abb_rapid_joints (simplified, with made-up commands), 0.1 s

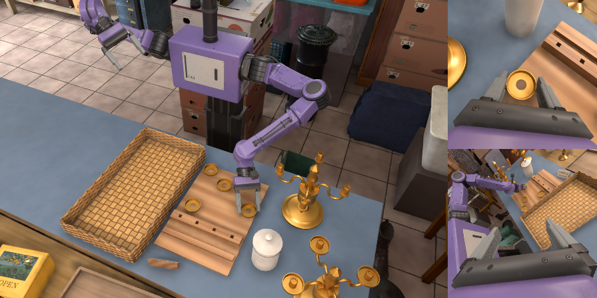R joints 142 68 80 110 119 88 -34, 399 -153 434, 17 74 -66, 88 -41 -24, 94. L joints 117 65 39 114 19 70 82, 566 391 33, 61 35 -71, 50 -86 0, 60. Torso joints 831. Base. Camera 1272 596 1101, -64 -28 -72, -40 92 1
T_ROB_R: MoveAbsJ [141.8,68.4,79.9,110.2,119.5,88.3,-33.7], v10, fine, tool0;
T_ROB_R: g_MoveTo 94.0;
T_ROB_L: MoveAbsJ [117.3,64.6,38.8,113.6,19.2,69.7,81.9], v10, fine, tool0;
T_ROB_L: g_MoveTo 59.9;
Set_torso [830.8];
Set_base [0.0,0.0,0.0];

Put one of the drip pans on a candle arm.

T_ROB_L: MoveAbsJ [118.7,65.1,38.8,114.2,20.1,70.5,80.4], v60, fine, tool0;
T_ROB_L: g_MoveTo 50.1;
